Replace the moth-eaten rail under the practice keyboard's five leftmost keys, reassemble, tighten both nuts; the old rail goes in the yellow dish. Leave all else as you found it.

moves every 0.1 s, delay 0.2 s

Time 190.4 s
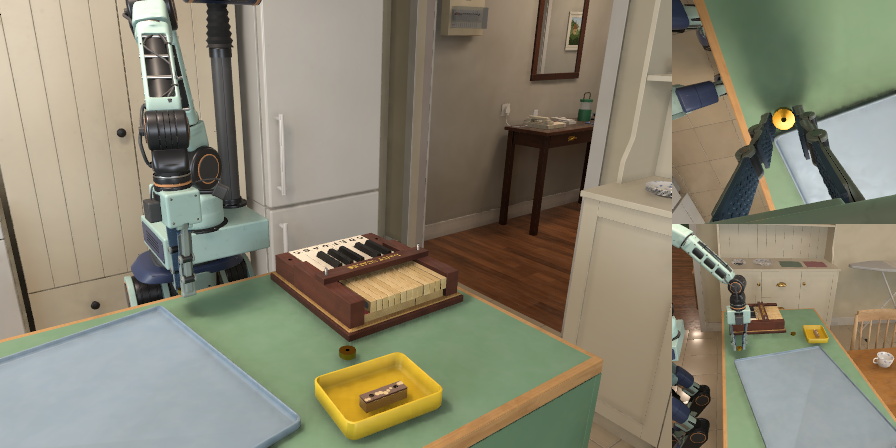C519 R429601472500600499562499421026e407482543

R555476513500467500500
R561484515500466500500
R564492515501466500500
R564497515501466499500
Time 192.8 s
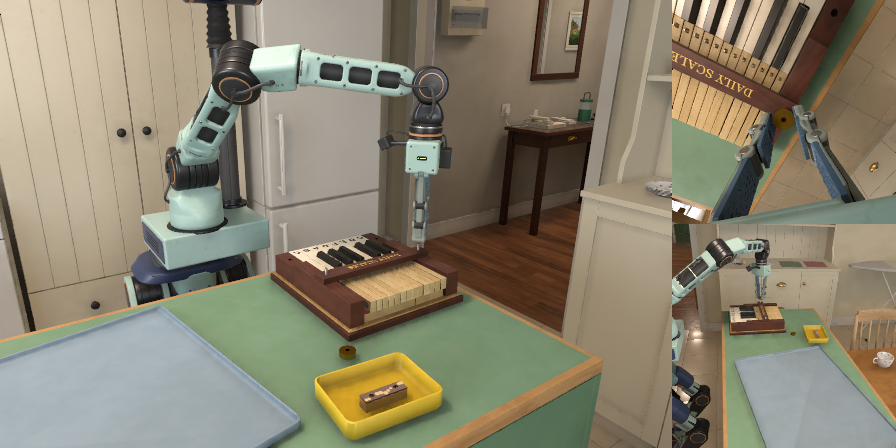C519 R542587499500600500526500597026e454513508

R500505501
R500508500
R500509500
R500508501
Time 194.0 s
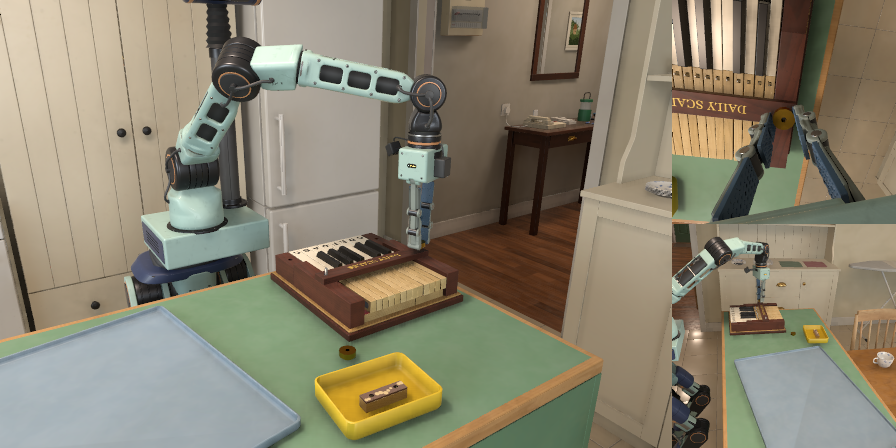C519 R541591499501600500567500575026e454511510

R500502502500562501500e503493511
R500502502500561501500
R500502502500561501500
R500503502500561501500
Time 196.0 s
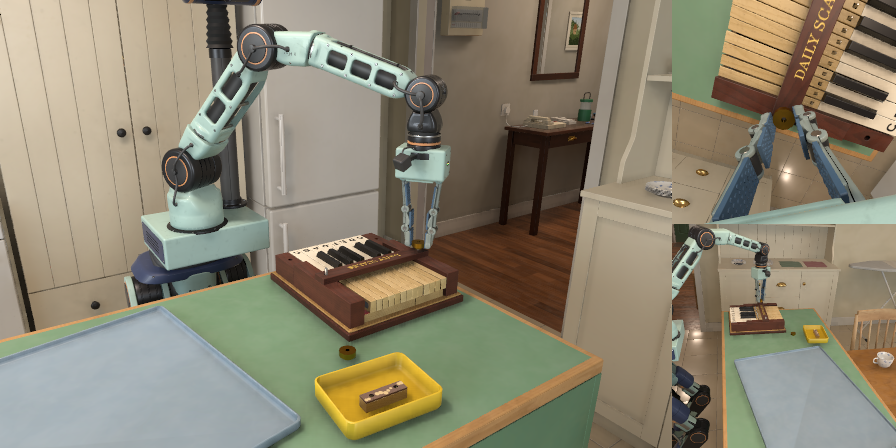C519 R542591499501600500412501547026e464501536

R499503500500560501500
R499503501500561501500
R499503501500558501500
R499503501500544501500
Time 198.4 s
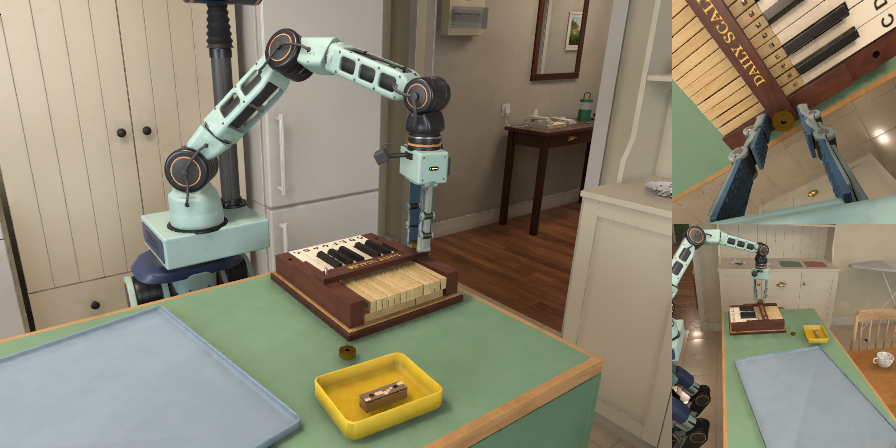C519 R541592500500600500463500593038e475506556

R500500501500442500500
R500500500500442500500
R500501499501442500500
R500500500501442500500
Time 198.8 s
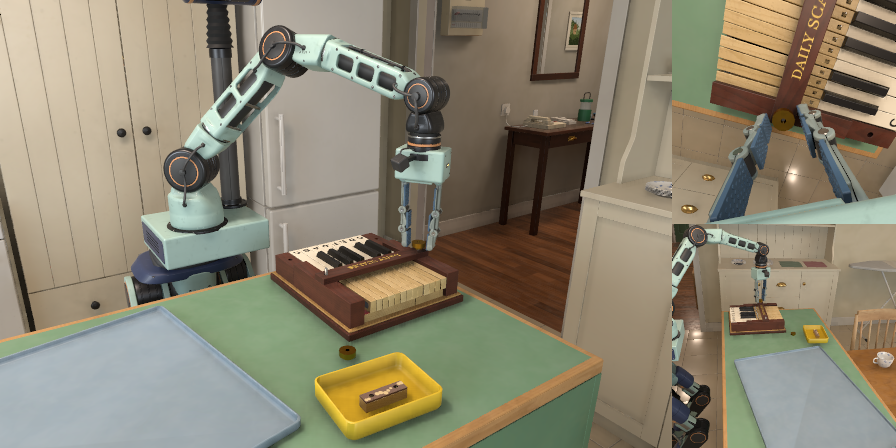C519 R541592500500600500405500532038e472504552

R500500500501441499500
R500500500500442499500
R499500500500443500500
R500500501500442500500
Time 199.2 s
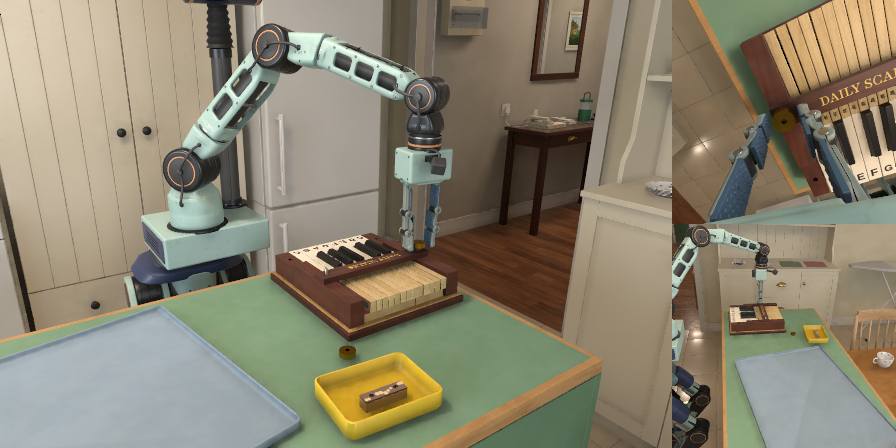C519 R541592499500600500414500449038e469503546

R500500500501442500500
R500500500501442500500e496499492
R500500500500442500500
R500500500500442499500
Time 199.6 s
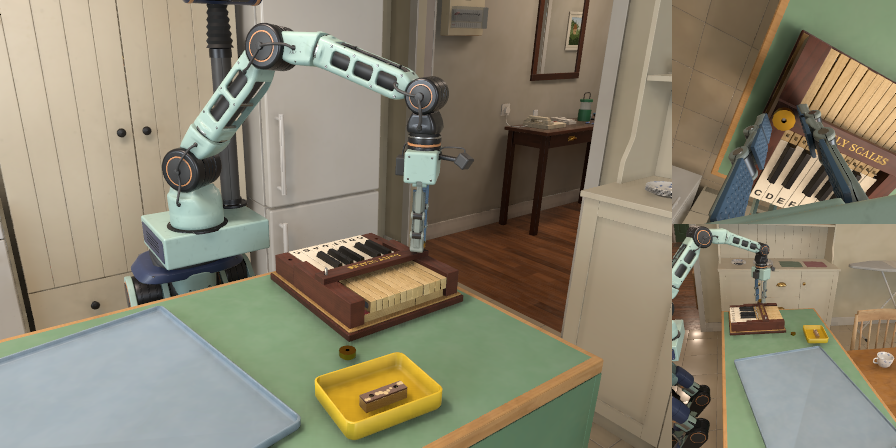C519 R541592499500600500484500401038e467502542

R500500500501441499500
R500500500501442500500
R501500500500442500500
R500500500500442500500
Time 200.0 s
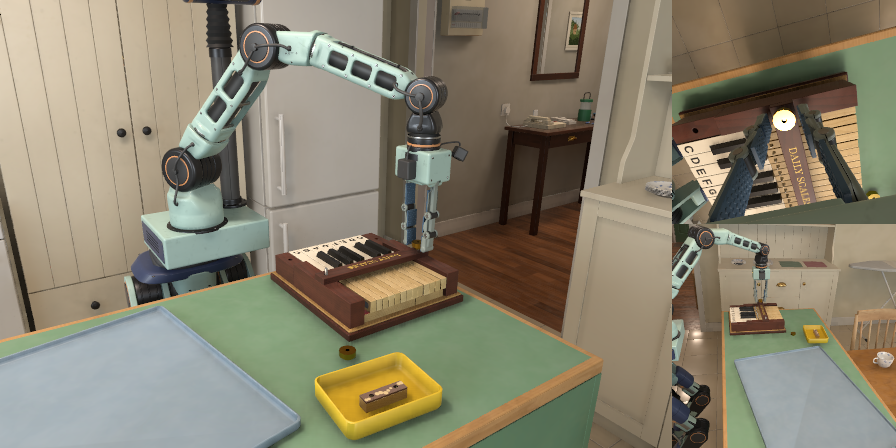C519 R541592499500600500565500424038e464501537

R499500500500443500500
R500500500501442500500
R500500500501442500500e496502491
R500501500501442499500
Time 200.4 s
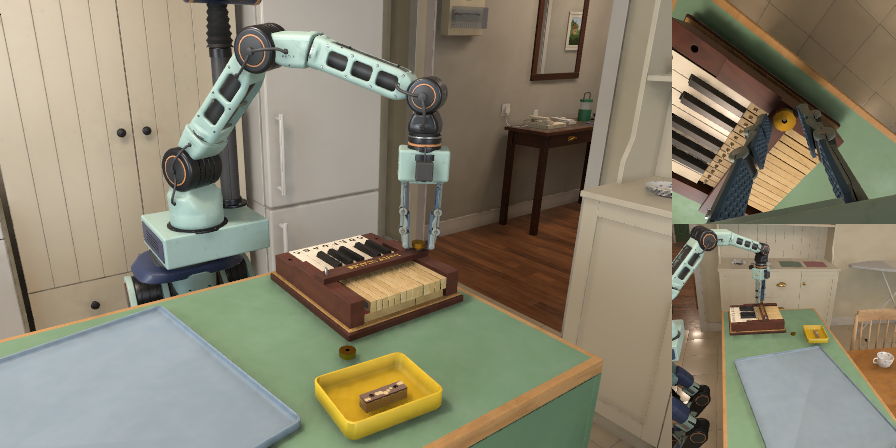C519 R541592499500600500600500500038e462502533

R500500500500442499500
R500500499500443500479
R500500500500458500500
R500501500501483500500
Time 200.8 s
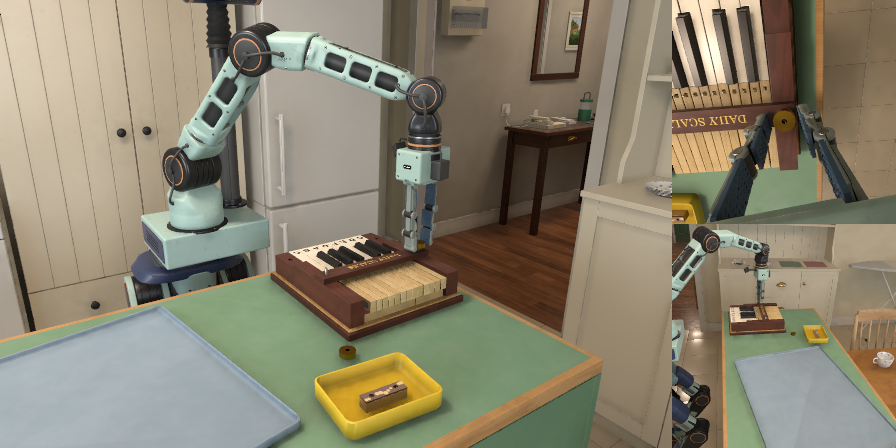C519 R541592499500600500564500577037e460503528

hold
R500500500500500500500
hold
hold
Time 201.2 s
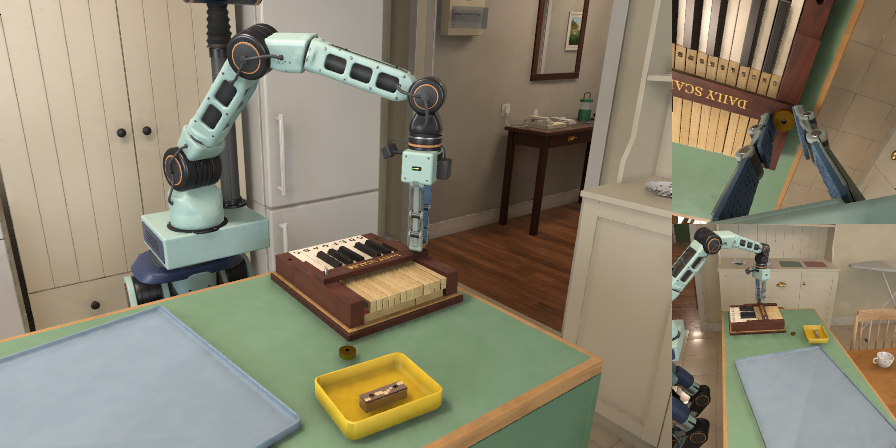C519 R541592499500600500542500591026e460503526

hold
R500500500500525500500
R500500500500549500500
R500500500499558500500
R500500500499559500500
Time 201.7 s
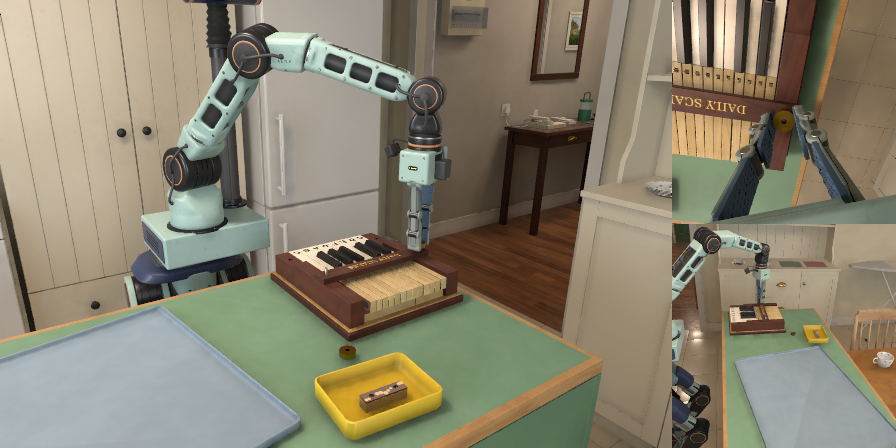C519 R541592499500600500571500571026e460503528

R500500500500559501500
R500500500500559501500e507499514
R500500500499558501500
R500500500499558501500
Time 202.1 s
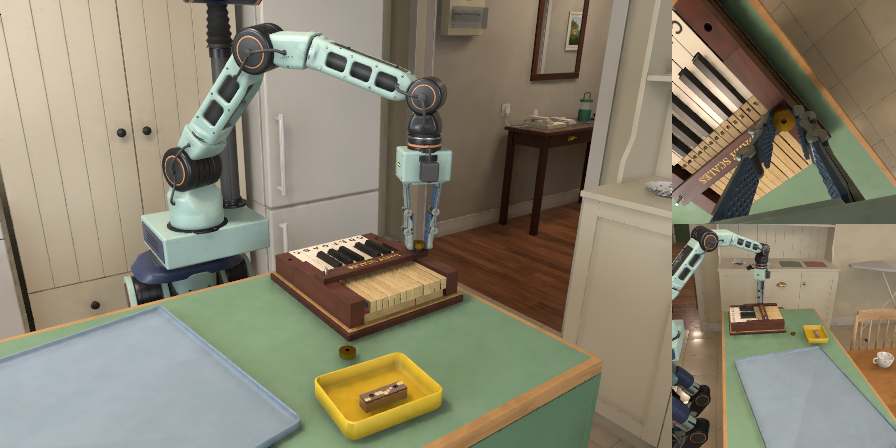C519 R541592499500600501600500502026e462502531

R500500500500558501500
R500500500500559501500
R500500500500559501500
R500500500500558501500
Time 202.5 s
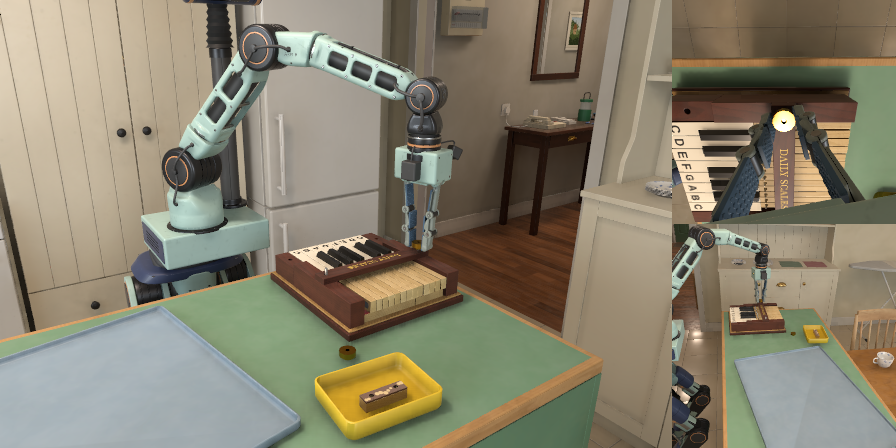C519 R542592499500600500566500425026e464502536

R500500500500559501500
R500500500500559501500
R500500500500558501500
R500500500499558500500e507501514
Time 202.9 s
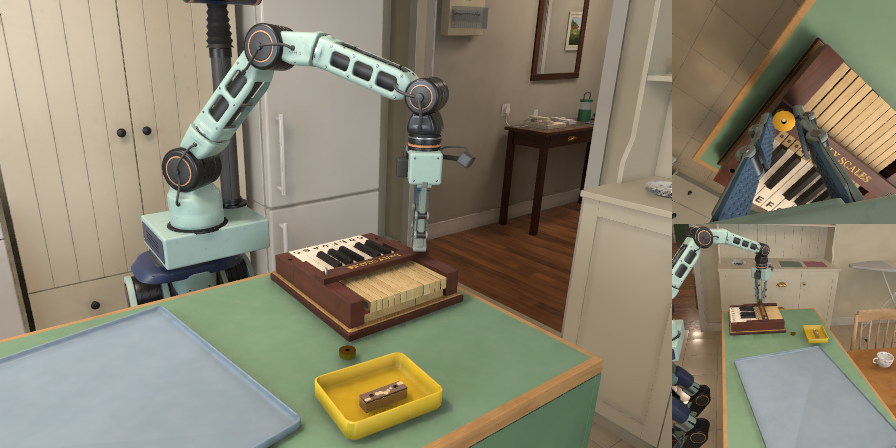C519 R542592499500600500484500401026e466502541

R500500500499558500500
R500500500499558501500
R500500500500559501500
R500500500500559501500
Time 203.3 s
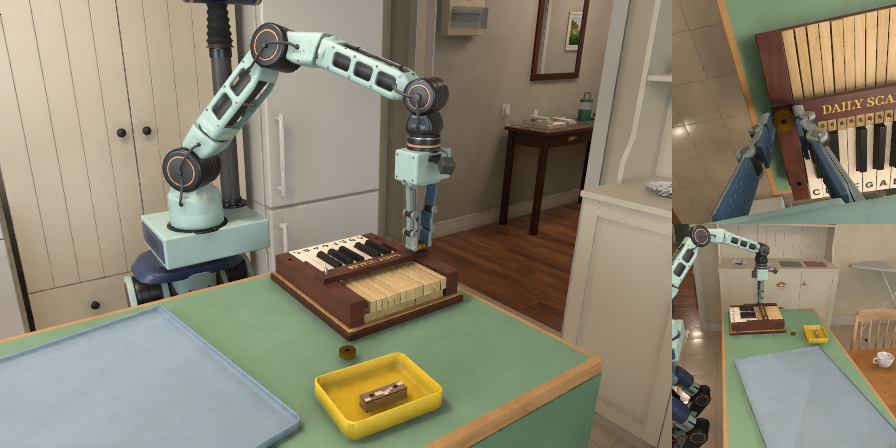C519 R542592499501600500415501448026e469502546

R500500500500558501500
R500500500500558501500
R500500500500559501500
R500500500500559501500
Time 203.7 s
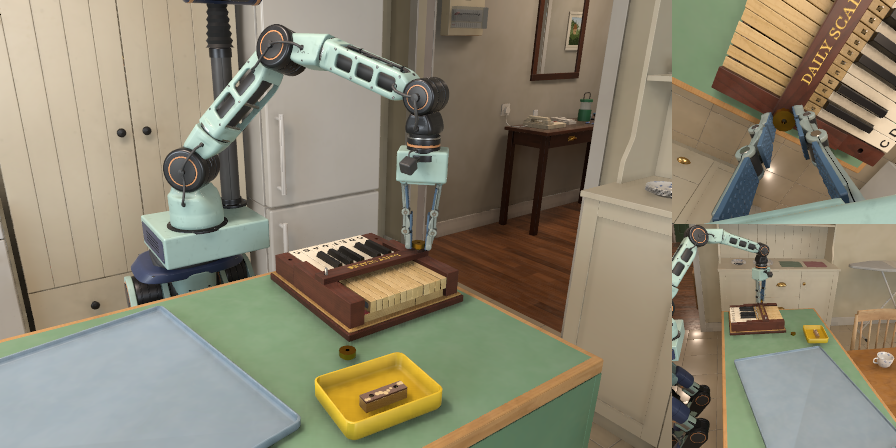C519 R542592500501600500405501532026e471503550

R500500500500559501500e510507514
R500500500500559501500
R500500500500558501500
R500500500500558501500
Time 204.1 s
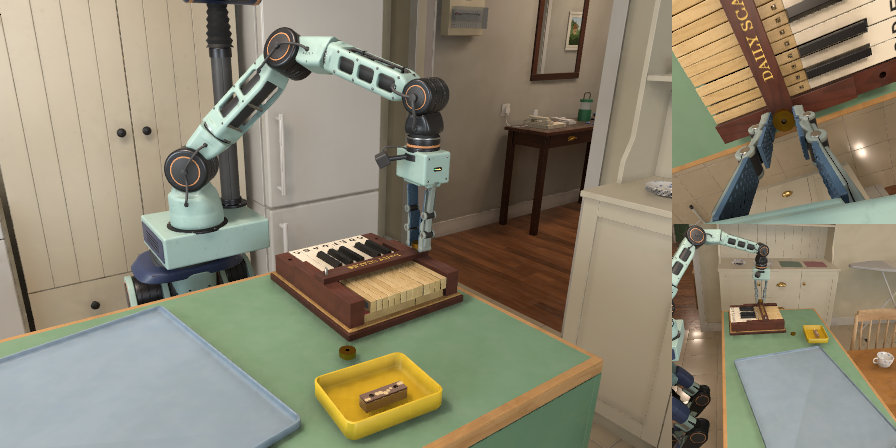C519 R541592500501600500464500593026e474505555

R500500500500558501500
R500499500500555501500
R500499500500534501500
R500499500499513501500
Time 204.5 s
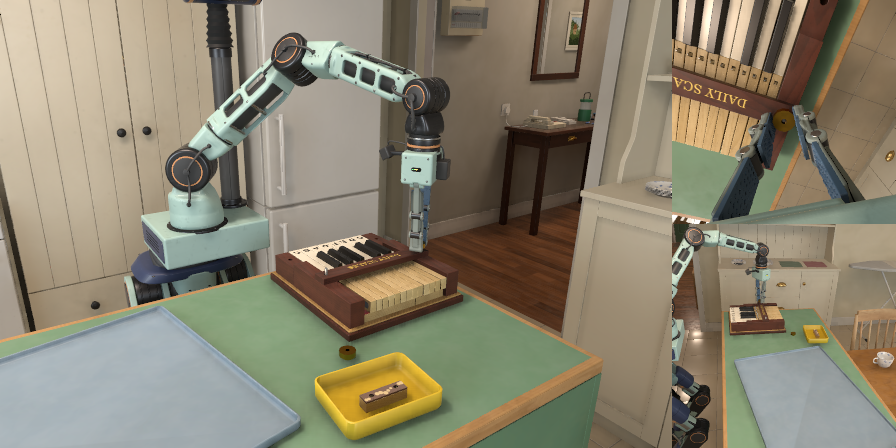C519 R541593500500600500547499588026e478508559

hold
hold
R500499500500500500500
hold
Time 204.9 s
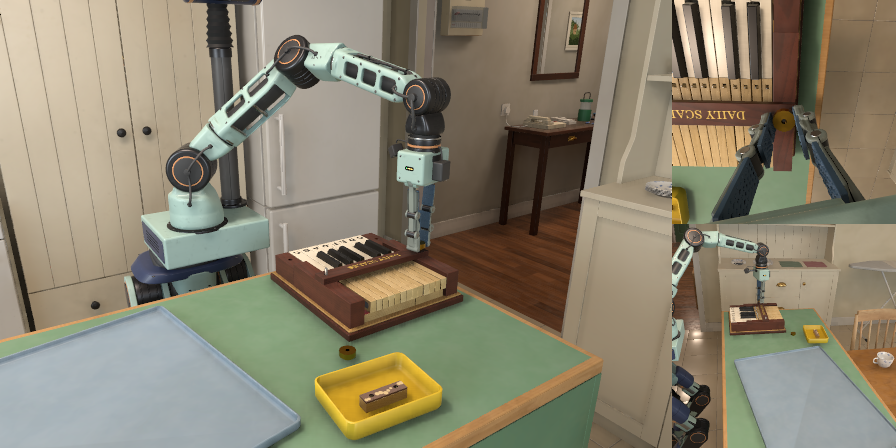C519 R541593500500600500565500576026e479510561

R500499500500499500512
R500499500500497500500
R500499500500483500500
R500499500500462500500
R500499500500447499500
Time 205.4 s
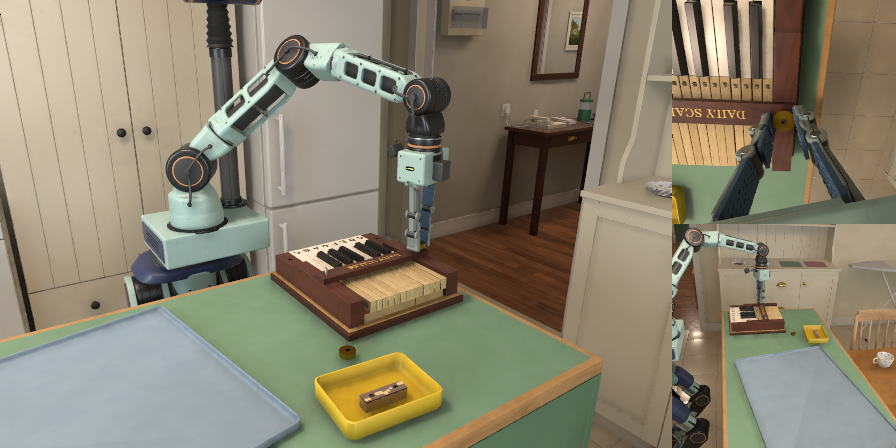C519 R542593500500600500556500583026e479509560

R500500500500443499500e493494491
R500499500500442500500
R500500500500442500500
R500500500501442500500
